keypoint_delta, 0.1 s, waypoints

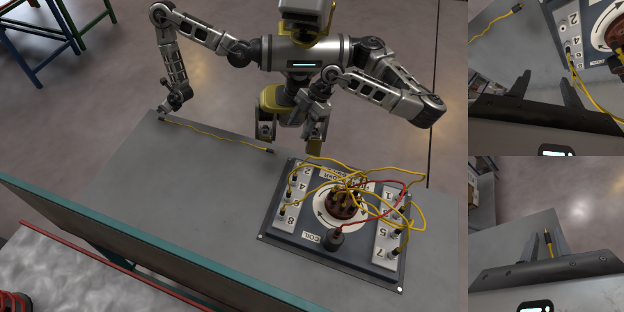R -379 945 983, -65 68 35, 47 0 88, 30. L 169 755 661, -41 88 -24, 51 0 -86, 59. Base. Camera 1033, -4 80 59, 100 5 0

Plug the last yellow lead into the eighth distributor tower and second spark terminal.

R492512511494498483491498495 L447559498496491482481491501 B500500500
